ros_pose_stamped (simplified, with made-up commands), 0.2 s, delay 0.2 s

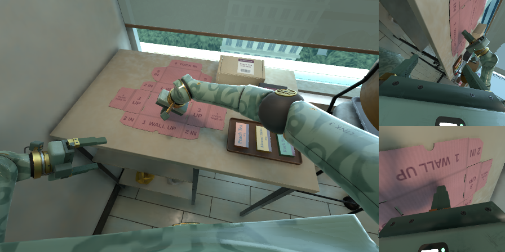R 577 71 31, 28 46 -85, 19 84 51, 0. L 363 267 98, 43 -69 -59, 31 -50 81, 110. Base. Camera 113 -5 583, 57 -4 -82, -7 -100 0
right_pose: {position: {x: 0.5771, y: 0.0715, z: 0.0309}, orientation: {x: 0.130, y: 0.952, z: 0.255, w: 0.110}}
right_gripper: {position: 0.0000}
left_pose: {position: {x: 0.3626, y: 0.2669, z: 0.0977}, orientation: {x: 0.856, y: 0.246, z: 0.123, w: 0.438}}
left_gripper: {position: 0.1100}
base: {forward: 0.0000, left: 0.0000, turn_left: 0.000}

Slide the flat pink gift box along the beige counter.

right_pose: {position: {x: 0.5525, y: 0.0783, z: 0.0137}, orientation: {x: 0.133, y: 0.951, z: 0.254, w: 0.115}}
left_pose: {position: {x: 0.3627, y: 0.2669, z: 0.0979}, orientation: {x: 0.856, y: 0.246, z: 0.123, w: 0.438}}
base: {forward: 0.0000, left: -0.0001, turn_left: 0.000}
